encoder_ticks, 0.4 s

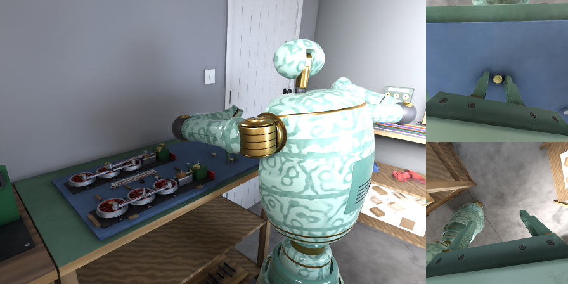R joints 106 135 -77 131 144 -130 -121, 169 -530 132, 2 -2 -100, -27 -96 1, 98. L joints 94 7 -90 100 -133 110 43, 419 -37 25, 1 0 -100, 24 97 0, 33. Torso joints 257. Base. Camera -324 817 508, 67 -66 -33, -70 -72 1
3251,3583,1170,3541,3685,574,670,98,3116,2132,1025,3182,533,3298,2533,33,257,0,0,2048

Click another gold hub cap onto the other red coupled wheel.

3250,3583,1170,3541,3685,574,670,98,3117,2134,1026,3182,535,3299,2532,0,257,0,0,2048
